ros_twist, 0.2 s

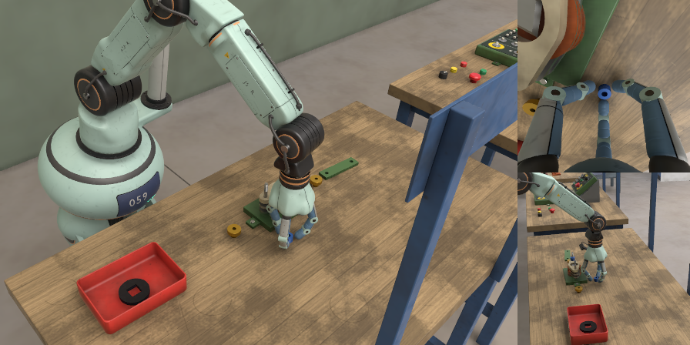R 498 24 16, 0 0 -100, 99 -14 0, 30, tips 0 -23 147, 20 11 147, -20 12 147. Base. Camera 911 -649 791, -47 63 -61, 78 62 5

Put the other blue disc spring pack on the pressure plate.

twist: {linear: {x: 0.000, y: 0.000, z: 0.000}, angular: {x: 0.00, y: 0.00, z: 0.00}}
gripper: {position: 0.020}
thumb: {thumb_x: 0.000, thumb_y: 0.027, thumb_z: 0.000}
index: {index_x: -0.027, index_y: -0.016, index_z: 0.000}
middle: {middle_x: 0.019, middle_y: -0.010, middle_z: 0.000}
cmd_vel: {linear: {x: 0.000, y: 0.000}, angular: {z: 0.00}}
